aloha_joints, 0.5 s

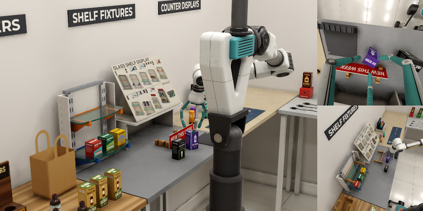R joints -3 70 -19 116 52 -74 -37, 449 -483 109, 19 -7 -98, 33 94 0, 68, tips 0 -40 199, 35 21 199, -35 20 199. Torso joints 493. Base. Camera -739 1393 837, 57 -77 -27, -80 -59 -1
[-0.044, 1.218, -0.335, 2.026, 0.906, -1.283, -0.645, 0.39, 0.000, -0.040, 0.199, 0.035, 0.021, 0.199, -0.035, 0.020, 0.199, 0.493, 0.000, 0.000, 0.000]

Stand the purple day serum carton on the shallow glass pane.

[-0.034, 1.191, -0.358, 2.000, 0.883, -1.274, -0.656, 0.39, 0.000, -0.041, 0.199, 0.035, 0.021, 0.199, -0.035, 0.020, 0.199, 0.493, 0.000, 0.000, 0.000]
